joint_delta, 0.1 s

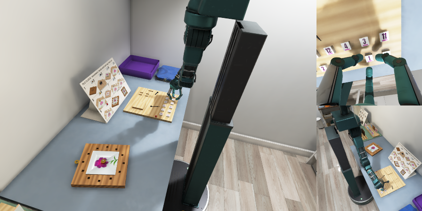R joints 87 22 66 32 -112 54, 155 -369 49, 1 -1 -100, -72 -70 0, 35, tips 0 -26 153, 23 13 153, -22 13 153. Torso joints 778. Base. Camera 88 841 857, 12 -79 -60, -97 -21 9

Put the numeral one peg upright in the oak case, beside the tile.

R498504482495510494499t500500500i500500500m500500500
